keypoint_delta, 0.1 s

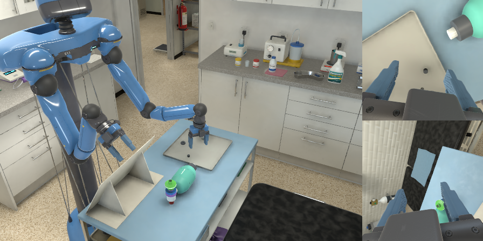R -244 815 1074, 64 64 -42, -74 67 -11, 64. L 74 1080 1498, -4 100 1, -93 -3 -38, 84. Base. Camera 1222, -1 52 85, 100 2 0

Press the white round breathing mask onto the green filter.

R500500500 L511507550506501490497500510 B500500500
